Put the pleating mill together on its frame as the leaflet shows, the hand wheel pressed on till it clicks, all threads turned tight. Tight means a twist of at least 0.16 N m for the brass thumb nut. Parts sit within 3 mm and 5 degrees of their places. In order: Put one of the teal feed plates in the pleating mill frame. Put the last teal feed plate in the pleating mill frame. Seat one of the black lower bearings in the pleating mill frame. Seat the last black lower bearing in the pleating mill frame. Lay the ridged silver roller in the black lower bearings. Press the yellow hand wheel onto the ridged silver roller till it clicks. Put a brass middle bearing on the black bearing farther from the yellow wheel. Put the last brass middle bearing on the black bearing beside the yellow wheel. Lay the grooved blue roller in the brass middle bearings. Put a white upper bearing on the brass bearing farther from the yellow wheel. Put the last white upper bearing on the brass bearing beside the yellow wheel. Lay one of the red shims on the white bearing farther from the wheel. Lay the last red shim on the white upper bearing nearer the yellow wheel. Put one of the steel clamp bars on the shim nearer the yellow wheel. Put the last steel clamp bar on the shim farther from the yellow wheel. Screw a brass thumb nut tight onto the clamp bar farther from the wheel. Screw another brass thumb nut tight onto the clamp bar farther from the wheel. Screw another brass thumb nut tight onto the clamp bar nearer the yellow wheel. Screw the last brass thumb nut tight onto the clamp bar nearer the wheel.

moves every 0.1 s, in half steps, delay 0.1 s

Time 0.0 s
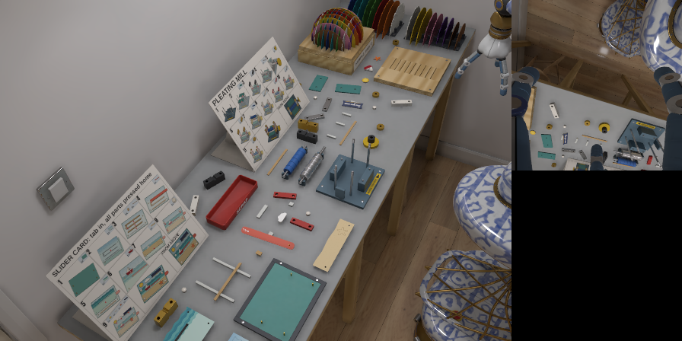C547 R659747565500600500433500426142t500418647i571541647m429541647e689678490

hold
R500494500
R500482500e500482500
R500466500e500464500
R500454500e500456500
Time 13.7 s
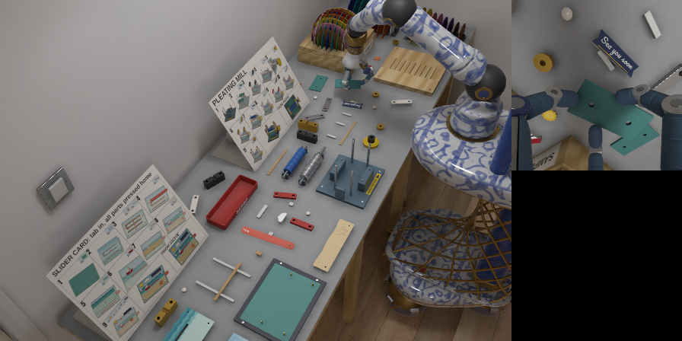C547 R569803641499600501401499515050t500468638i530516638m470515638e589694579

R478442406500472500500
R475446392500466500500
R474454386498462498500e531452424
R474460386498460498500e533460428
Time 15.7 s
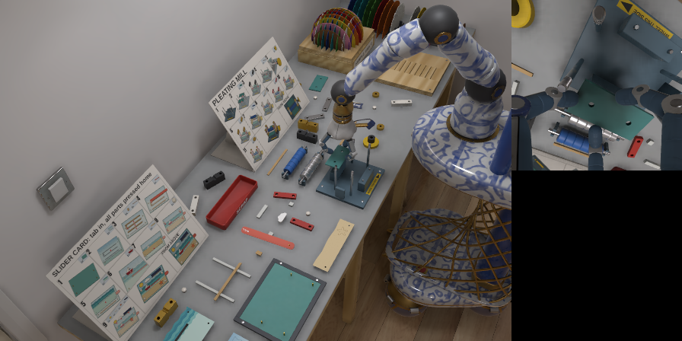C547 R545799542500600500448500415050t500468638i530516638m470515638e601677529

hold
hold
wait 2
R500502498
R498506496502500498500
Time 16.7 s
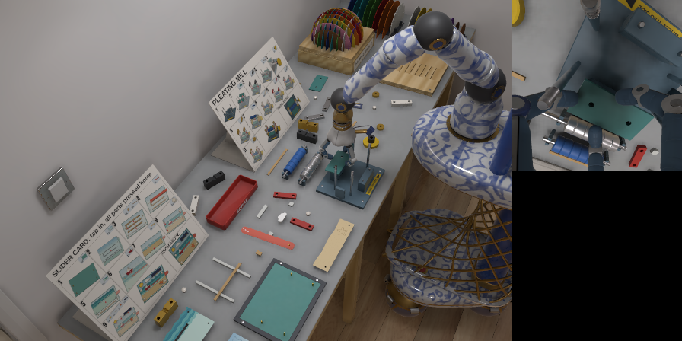C547 R545803541501600502448502415050t500468638i530516638m470515638e598680527

R500508500
R500508500
hold
R500502500
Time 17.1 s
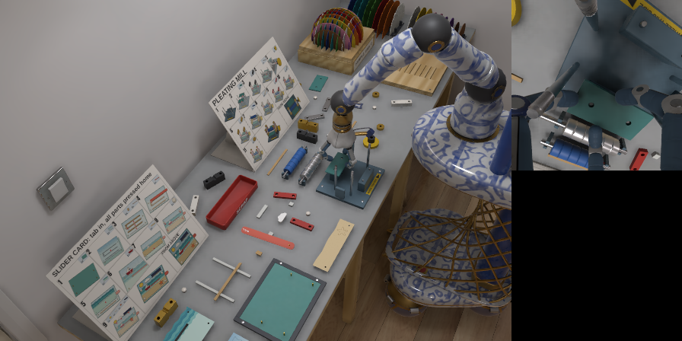C547 R545805541501600502448503415050t500468638i530515638m470515638e596681527

hold
hold
Rt500501499
Rt500499501i498501501m502501501
Rt500494506i504504506m497504506
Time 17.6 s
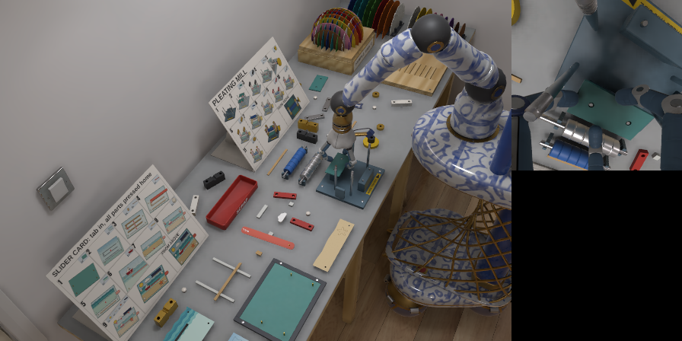C547 R545805541501600502448503415050t500468637i530516638m470515638e596681527

Rt500491508i508506508m493506508
Rt500491506i508505506m492505506
hold
hold
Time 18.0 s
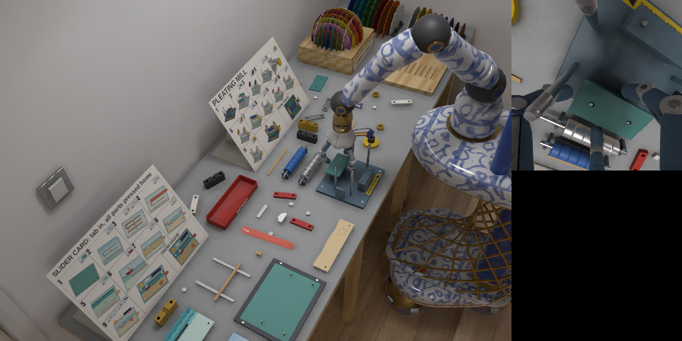C547 R545805541501600502448502415067t500459645i537521645m464521646e596681527

hold
hold
hold
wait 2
R500474500
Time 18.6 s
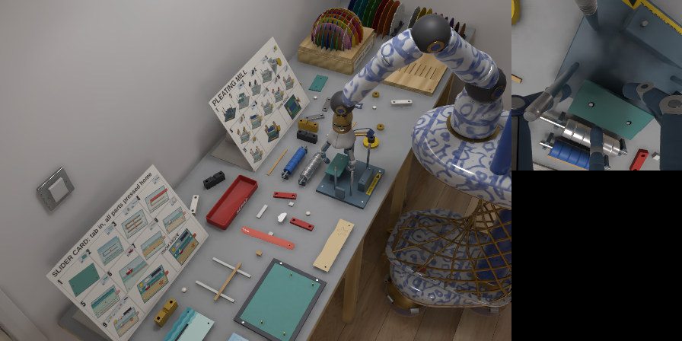C547 R545805541501600502448502415071t500457646i538522646m462522646e596681527

R500448500
R502434500
R500430502t500503497i497499497m503499497
R498434502500502500500t500503499i495497499m505498499
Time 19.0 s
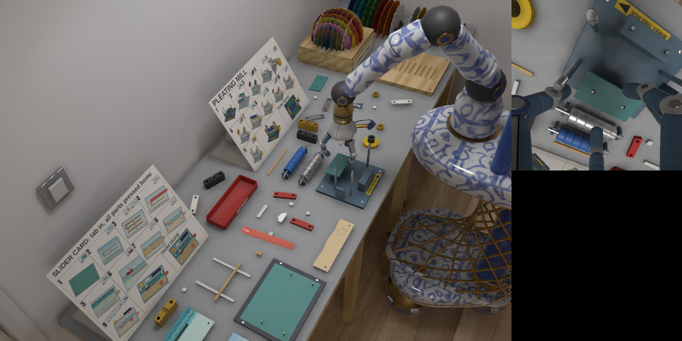C547 R545794541501600502448502415071t500457646i538522646m462522646e601676528

R499444510500506500500t500512497i485491496m515492496
R497464544500524498500t500502500i498499500m502499500e507492511
R493484580500542498500t500507498i491495497m509495497e489504515
R489498600500554500500t500495499i506504499m494503499e476510522
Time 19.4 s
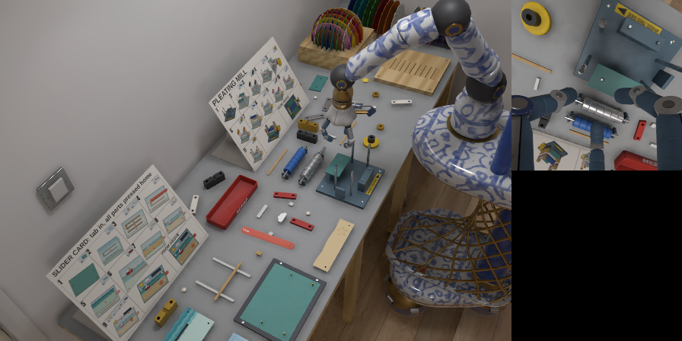C547 R544784547501600502438502422053t500464643i529517643m471517644e607672530

R491504606500562500500t500501499i499499499m501499499e468514524
R493506602500566500500t500507497i492495496m508495496e466518524
R492508594500566500500t500497499i505503499m495503499e466522522
R492508588502566502500
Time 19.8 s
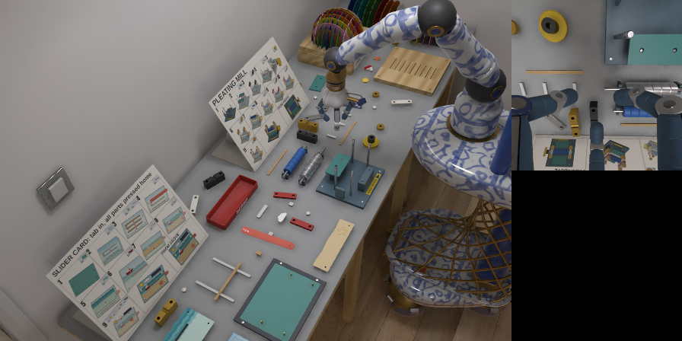C547 R543785567502600501412502452048t500467642i527515642m473516642e601675536

R494508584502564502500t500492501
R494510584500564502500i504502501
R494510582500566500500
R493510580502566500500
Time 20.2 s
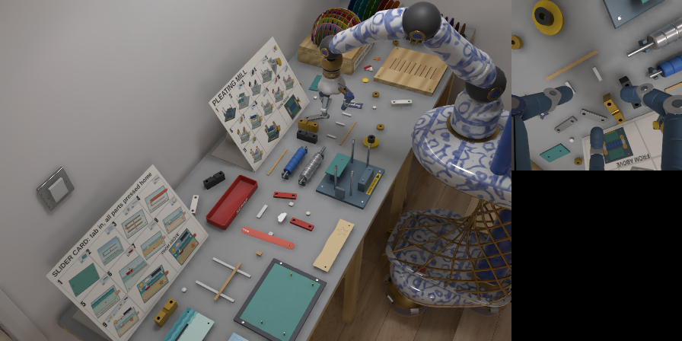C547 R542787587502600499400502506064t500460642i534520642m466520641e593680541

R495510578502564502500e464536524
R495512576502564502500
R493512576502564502500
R493512578502566500500
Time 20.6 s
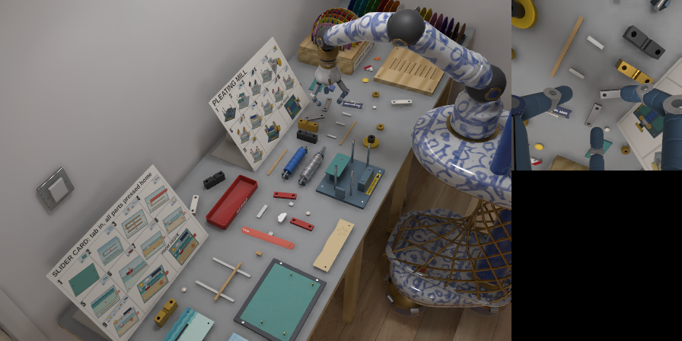C547 R540789604502600499415502552064t500460642i535520642m465520641e586688547

R495512580502566500500
R495514580502564502500
R495516580502564502500
R494516582502564502500
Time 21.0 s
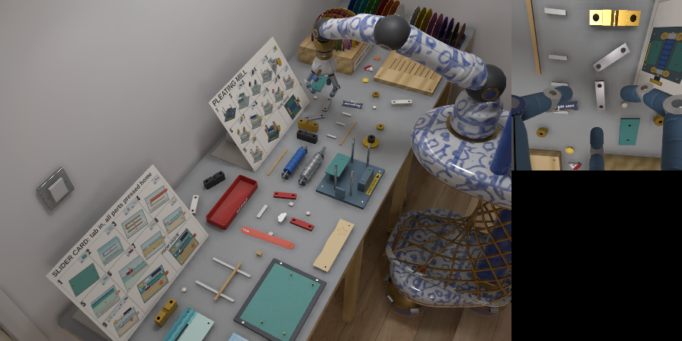C547 R539792619501600499444501583064t500460642i535520642m465520641e580697557

R492518584502566502500e482556555
R492522588502566502500e486562563
R492524592502564502500e493564574
R491530600502564502500e504570588
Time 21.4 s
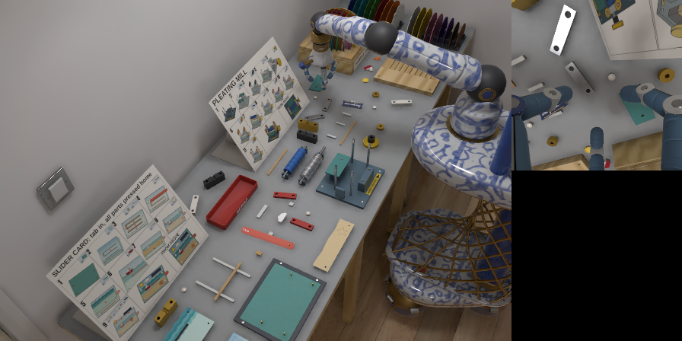C547 R537797639501600499496501600064t500460642i535520642m465520641e576710570

R491536602502564502500e516580595
R494544584502552502500
R496544558502538502500
R496526530502520502500
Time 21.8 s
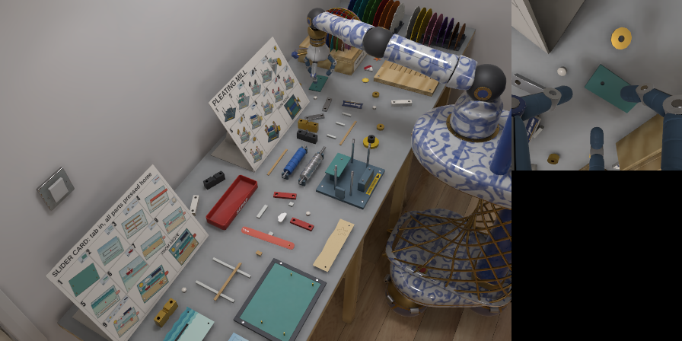C547 R537805658501600499537500593064t500460642i535520642m465520641e579727590

R497508510
hold
R498500500502500502500
hold
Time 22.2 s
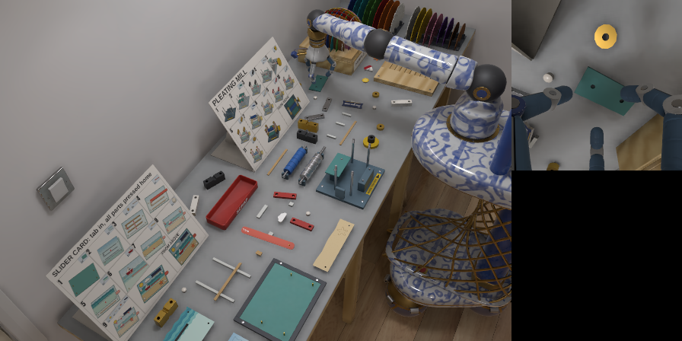C547 R536807660501600500542500591064t500460642i535520642m465520641e581731594

hold
R500498500
hold
R498508498
R496524498500498500500
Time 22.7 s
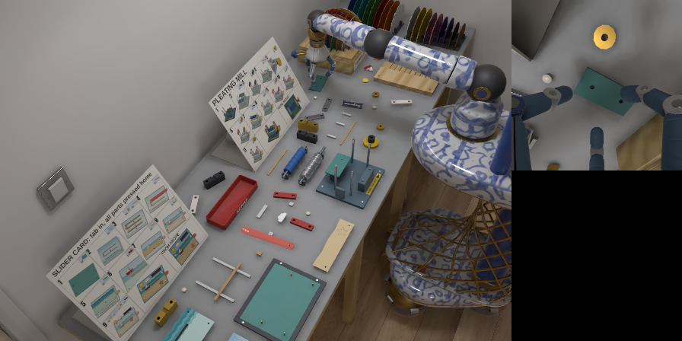C547 R536807660500600500543500590064t500460642i535520642m465520641e580731594

R496534498
R498540500500498500500
R500536500
R500526500
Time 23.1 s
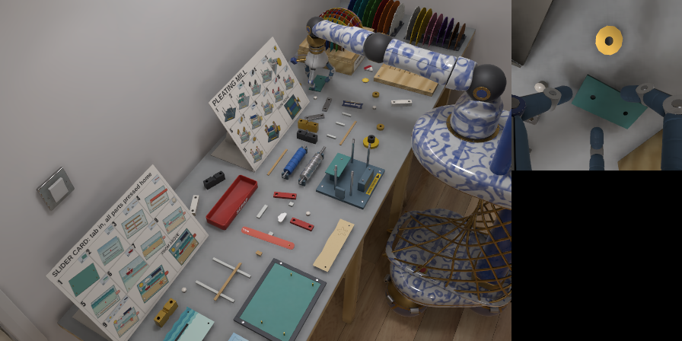C547 R535815660500600500541500591064t500460642i535520642m465520641e580735594

R502514500
hold
R500500500
hold
R500500500
hold
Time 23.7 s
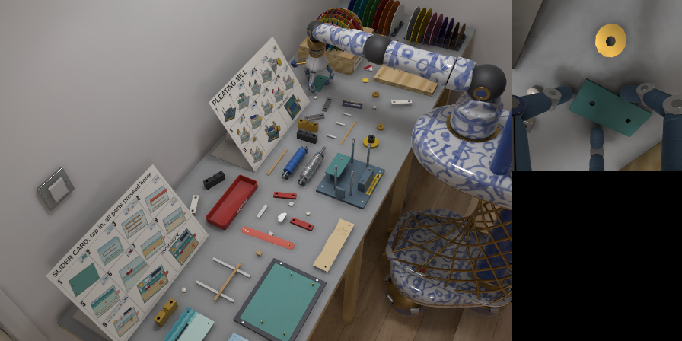C547 R535818660500600500541500591064t500460642i535520642m465520641e581737595

R500502500
R500504500
R500504500
R500504500t500504496i495497493m505497493
R500506500t500512491i490495491m510494491
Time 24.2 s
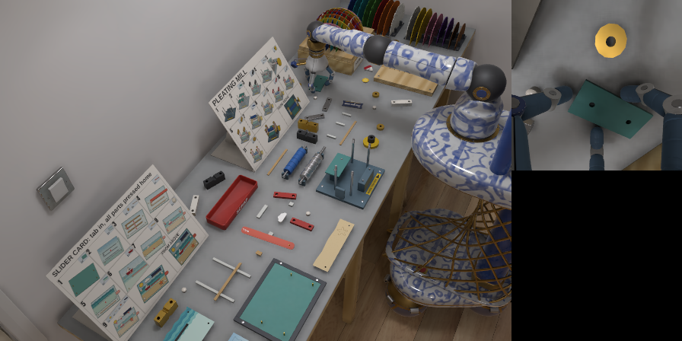C547 R535818660500600500541500591064t500460642i535520642m465520641e581737595

R500506500t500510495i498499500m502499500
Rt500502500i497499502m503498502
Rt500499502i495498501m505498501
R502504500t500498501i496498499m504498499
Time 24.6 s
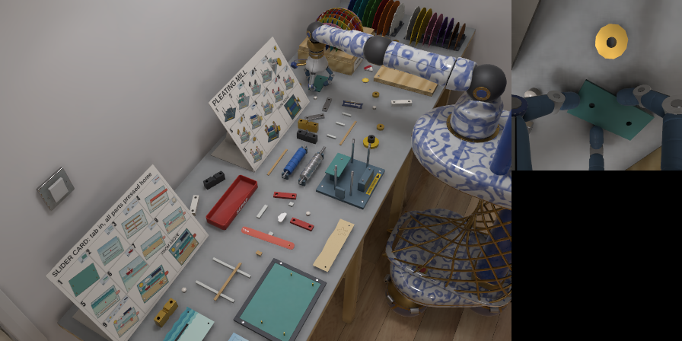C547 R535819660500600500541500591050t500469636i530517639m470517638e581738595

Rt500501500
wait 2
R500500500
R500494500
R502480500i496498498m504498498
R506466498t500502498i495497497m505497497
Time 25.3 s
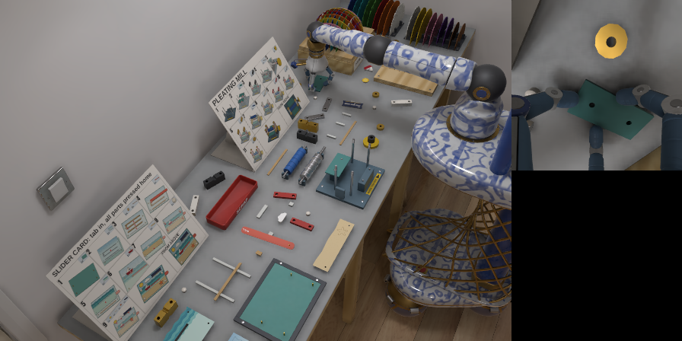C547 R535819660500600500541500591050t500468637i530516639m470516638e581737595

R527456490
R555452482
R580452471
R599456465i495499498m505499498e496412440
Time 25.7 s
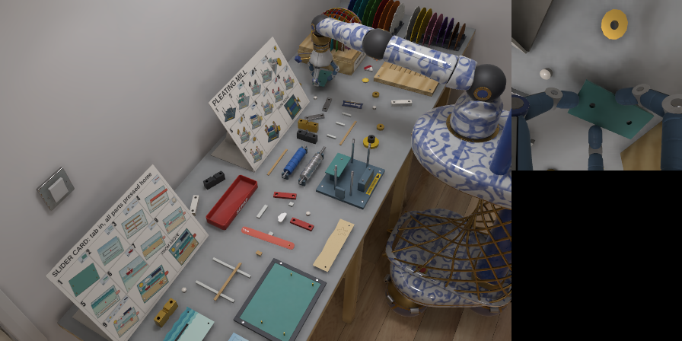C547 R541810658499600500541500591049t500469636i530515638m470515637e578726589

R607460463e504418444
R609464461e513424457
R609470463e518432465
R605478463
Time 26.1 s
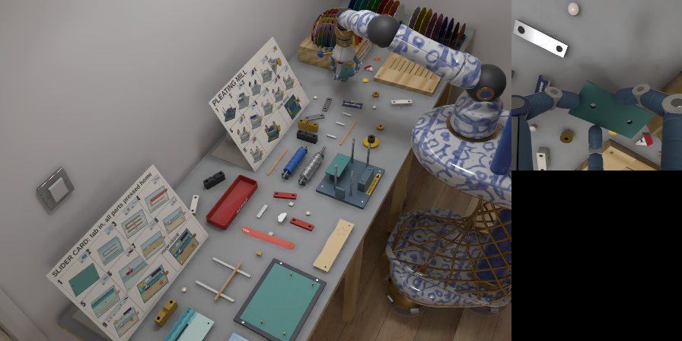C547 R563802651498600501541500591049t500469635i530515638m470515637e579707577

R586490470
R564500478
R535502490
hold
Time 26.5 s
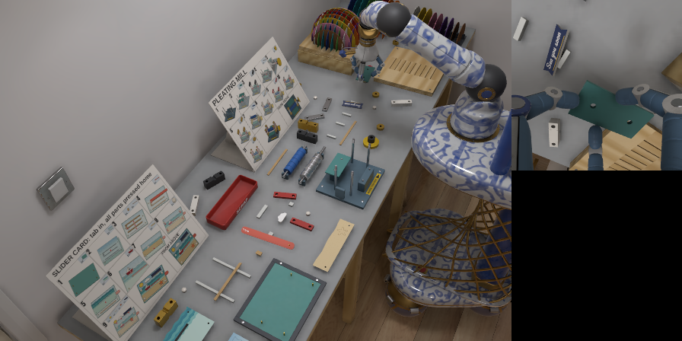C547 R581799644499600501541500591049t500469635i530515638m470515637e584697573

R502500500
hold
B499500500
B492500500
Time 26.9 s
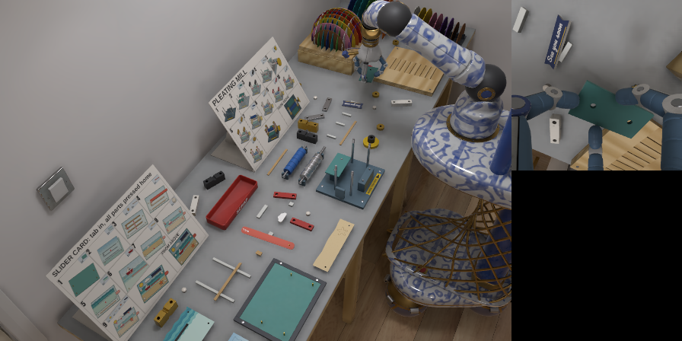C547 R582800644500600500541500591049t500469635i530515638m470515637e584697573

B483500500
B479500500
R502498498 B486500500
Rm505500499 B496502500
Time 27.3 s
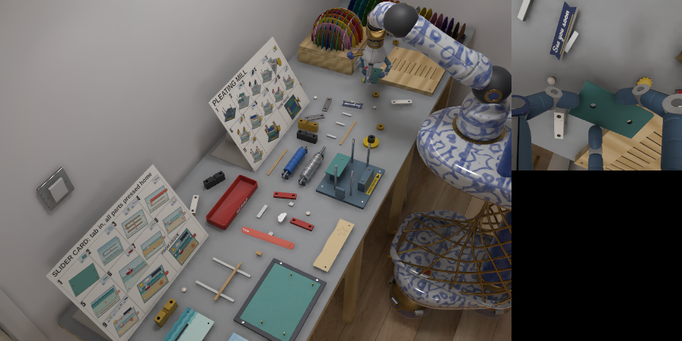C547 R587800642500600500541500591049t500469635i530515638m470515637e589697570

B500506500
B500512500
B499517500
Rm505499498 B500522500
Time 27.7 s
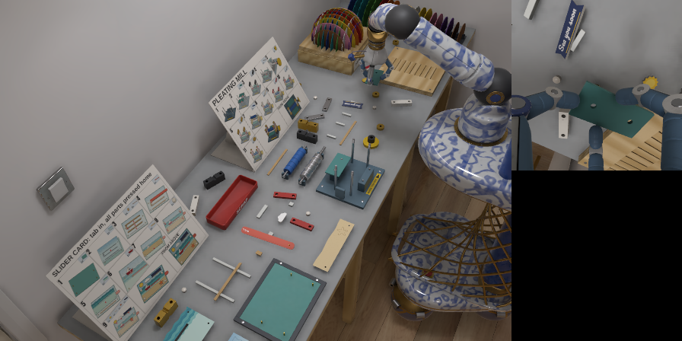C547 R587800638500600500541500591049t500470635i530515638m470516637e588697567

B500527500
B500532500
B499537500
B499541499
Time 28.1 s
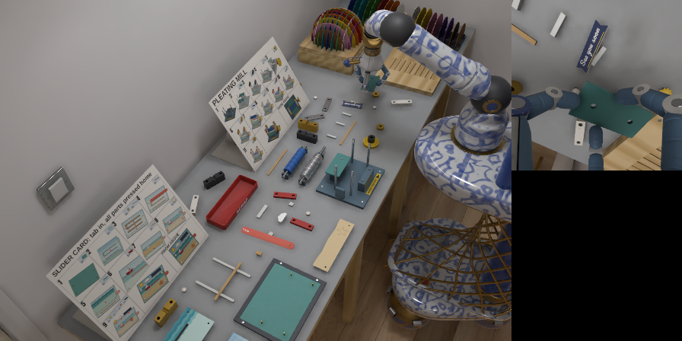C547 R581800629500600500541500591049t500470635i530515638m470516637e582697558

B500545499
B500548500
B499551500
B499553500
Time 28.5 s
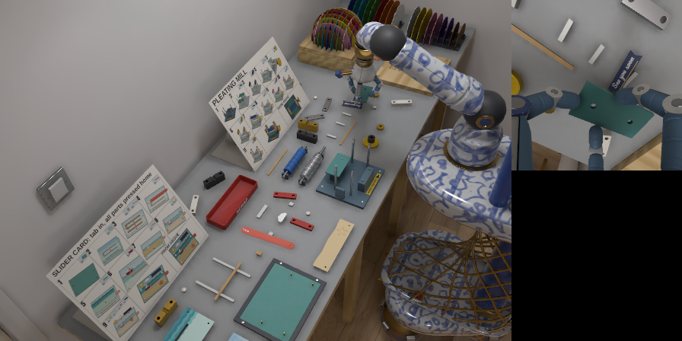C547 R571800613500600500542500591049t500470635i530515638m470516637e573697542

B499555500
B499557500
B499558499
B499557499
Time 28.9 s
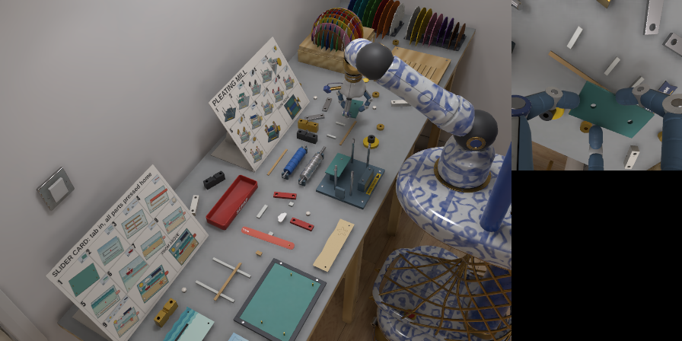C547 R559800593500600500542500591049t500470635i530515638m470516637e560697522

B499557500
B500556500
B500555500
B499553500
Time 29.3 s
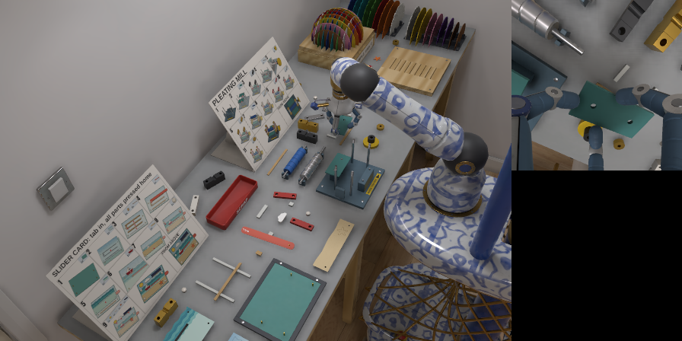C547 R546800572500600500542500591049t500470635i530515638m470516637e547697501

B499551499
B499548499
Rm504498499 B499545500
B500541500
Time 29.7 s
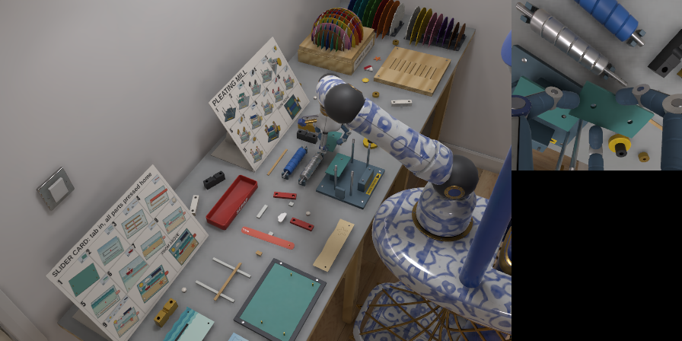C547 R536800555500600500542500591049t500470635i530515638m470516637e536697482

B500537500
Ri495499499 B500532500
Rm505499498 B499527500
B499522500
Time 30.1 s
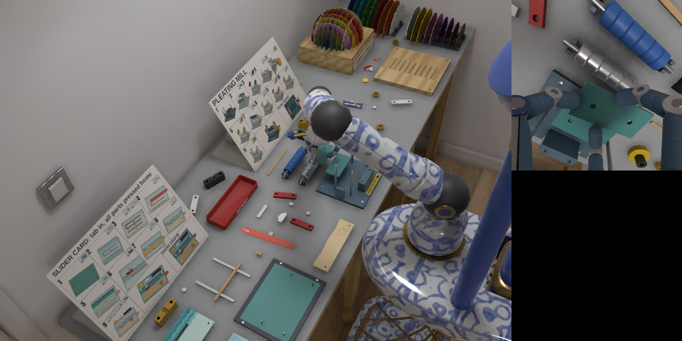C547 R527800541500600500542500591049t500469635i530516637m470515637e527697469

B500518500
B500512500
B500506500
B503502500
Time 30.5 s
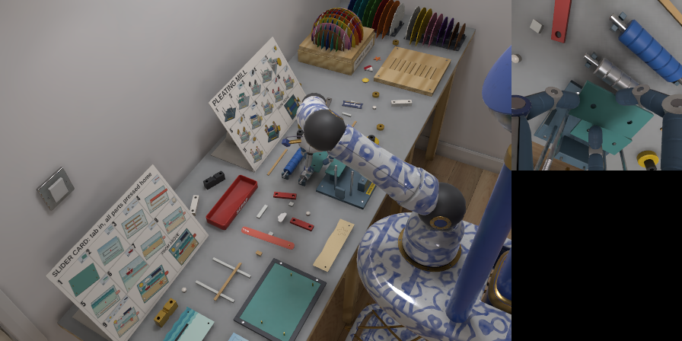C547 R522800533500600500542500591049t500469635i530516638m470515637e523697462

B510500500
B516500500
B518500500
B513500500
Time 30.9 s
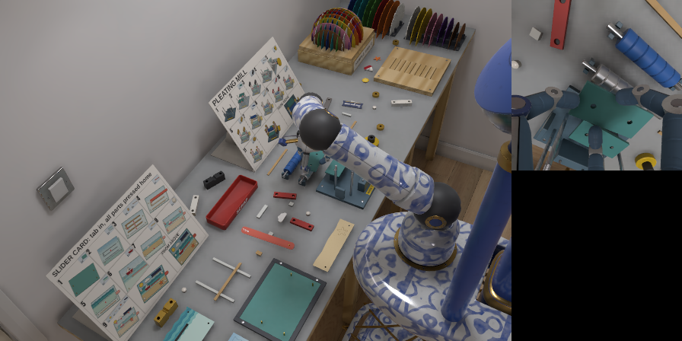C547 R519800534500600500542500591049t500469635i530516638m470515637e520697464

hold
hold
hold
hold
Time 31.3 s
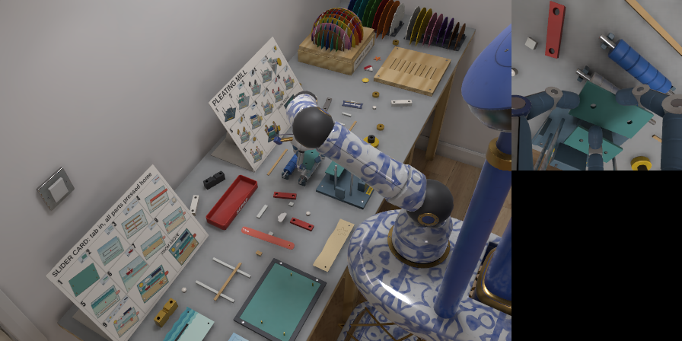C547 R516800536500600500542500591049t500469635i530516638m470515637e517697465

R506472498
R518440493500502500500
R545422483500506500500
R570422471500506500500
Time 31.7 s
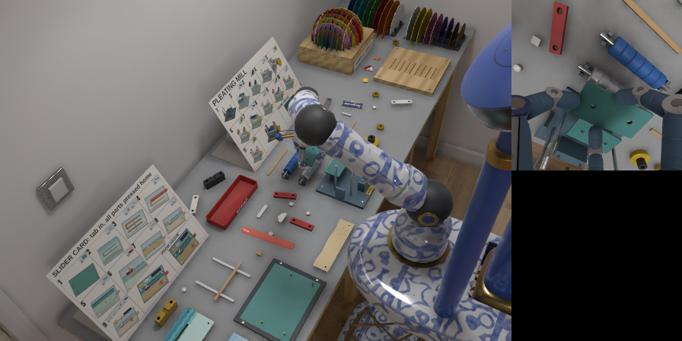C547 R517794536500600501543500591049t500470635i530516638m470515637e519693463

R595438462498508500500e544442467
R609460457498508498500
R613484455498508498500
R613504454498508498500
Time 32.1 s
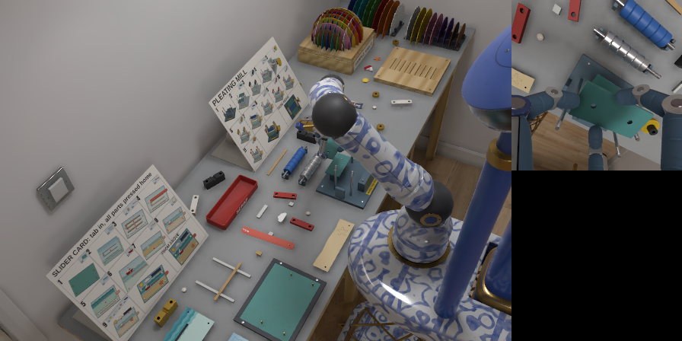C547 R536780528499600501548500588049t500470635i530516638m470515637e529680456

R605528459498506498500m505500499e527480510
R586548466498506498500
R551564479
R521570491i494498498m506498498
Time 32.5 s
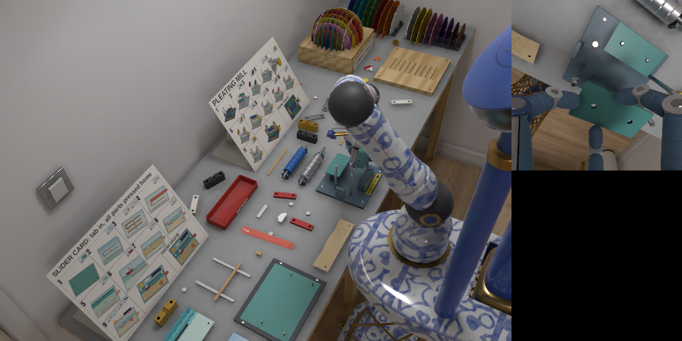C547 R558786520499600500552500585049t500470635i530516638m470516637e537674458

R504566498t500500501
R502556498500500498500
R502534498
hold
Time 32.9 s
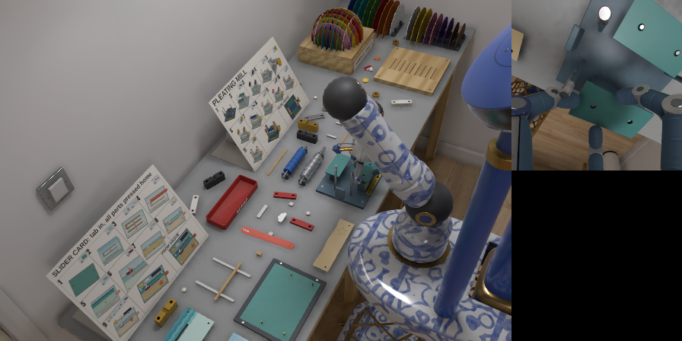C547 R560800519500600500553500585049t500469636i530515638m470515637e534679468

Rt500500499
hold
R500500502
R500504506504500500500
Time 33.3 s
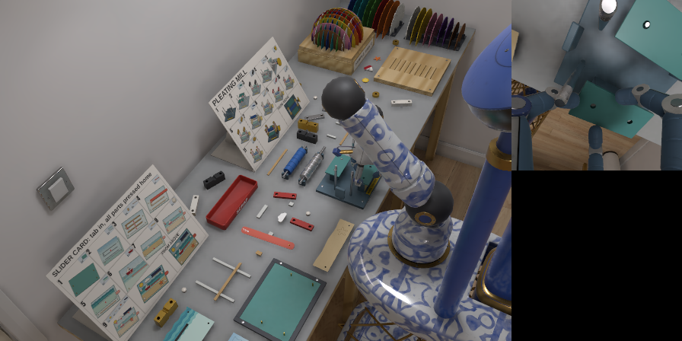C547 R561802518500600500553500585049t500469635i530515638m470515637e534680469

R499506510508500501500
R498504506
R500502502
hold
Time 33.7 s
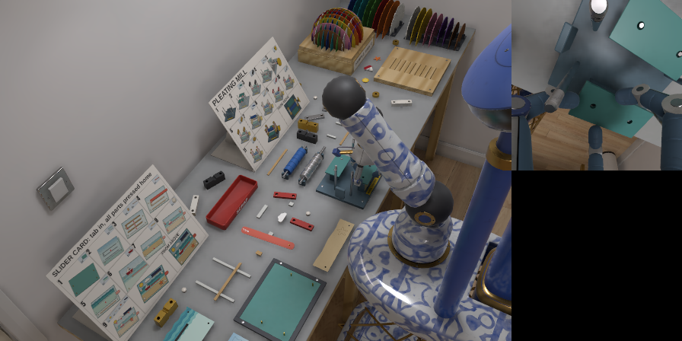C547 R560803520500600503552497585049t500469635i530515638m470515637e534680470

hold
R500500500502502500500
R500502500502502498500
R500506498504500496500
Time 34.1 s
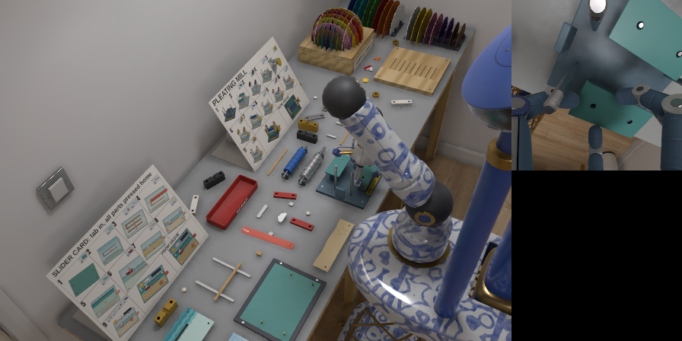C547 R560803520500600504553497585049t500469635i530515638m470515637e534680470

R500508500
R500510500
R500510500
R500508500
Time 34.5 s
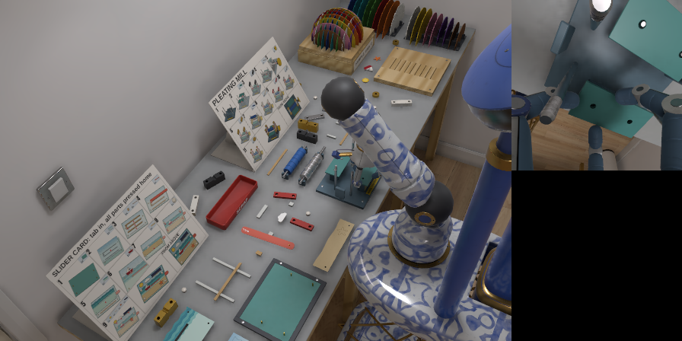C547 R560805520501600506553495585049t500469635i530515638m470515637e534680470

hold
R500502500
hold
hold
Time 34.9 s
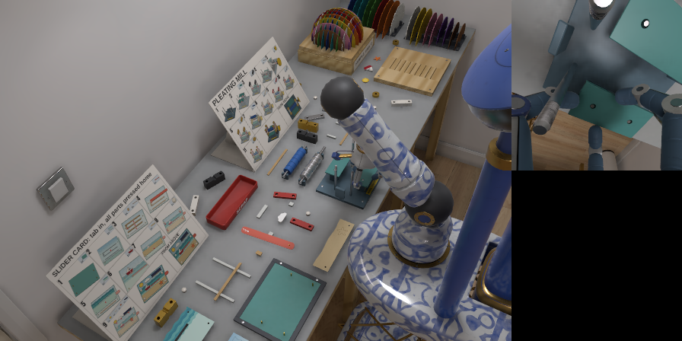C547 R560806520501600506553495585049t500469635i530515638m470515637e534681471

R500498500
R500494500
R500492500
R500494498498500500500
R500498500
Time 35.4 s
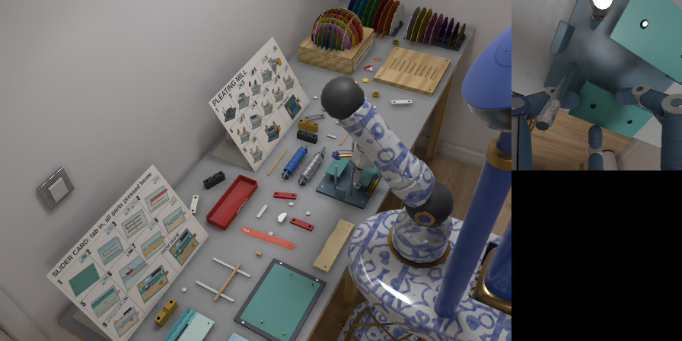C547 R560805520501600506553495585049t500469635i530515638m470515637e534681470

R500504500
R502508500
R502506500
hold
